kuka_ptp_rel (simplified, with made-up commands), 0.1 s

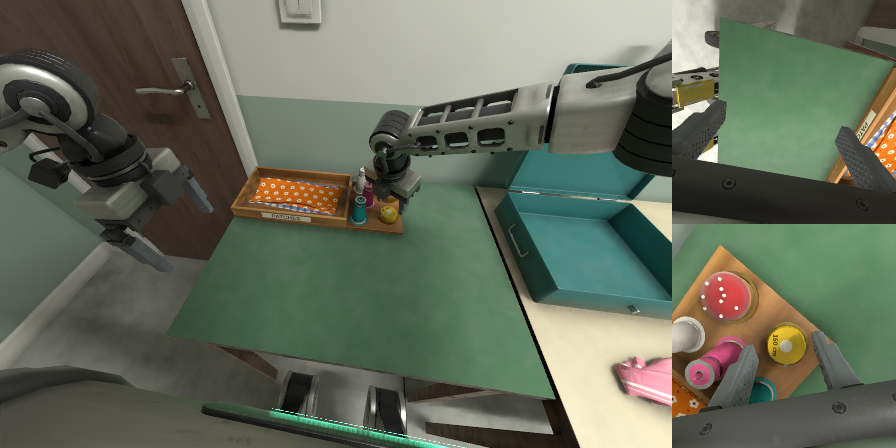R joints 99 10 -119 78 -93 70 107, 531 -64 847, 24 -18 -95, -60 -80 0, 55. L joints 82 84 -74 134 -81 92 -39, 301 287 950, 0 -10 -99, 100 1 0, 110. Torso joints 369. Base. Head 9 50. Camera 116 12 1238, 64 10 -76, 15 -99 0

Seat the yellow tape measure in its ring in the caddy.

R: PTP_REL {A1 2.06, A2 1.19, A3 1.05, A4 1.46, A5 1.19, A6 1.63, A7 -0.56}
R: GRIP(58.0)
L: PTP_REL {A1 0.00, A2 -0.05, A3 0.00, A4 -0.02, A5 0.00, A6 0.02, A7 0.03}
